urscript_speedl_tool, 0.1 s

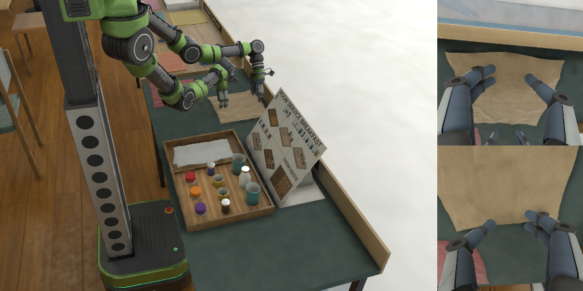R 5 1080 1666, 0 100 -1, 27 -1 -96, 49, tips 0 -34 146, 12 32 147, -12 32 147. L 188 1079 1725, 0 100 0, 27 0 -96, 49, tips 0 34 146, 12 -32 147, -12 -33 147. Base. Camera 1135, 0 63 77, 100 1 0

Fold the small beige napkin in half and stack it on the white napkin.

speedl(in_tool([0.001, 0.005, 0.068, 0.00, 0.00, 0.00]), a=5) # right
rq_move(154) # right
set_thumb([0.000, 0.000, 0.000]) # right
set_index([0.000, 0.000, 0.000]) # right
set_middle([0.000, 0.000, 0.000]) # right
speedl(in_tool([-0.001, -0.005, 0.064, 0.00, 0.00, 0.00]), a=5) # left
rq_move(155) # left
set_thumb([0.000, 0.000, 0.000]) # left
set_index([0.000, 0.000, 0.000]) # left
set_middle([0.000, 0.000, 0.000]) # left
set_base([0.000, 0.000, 0.00])
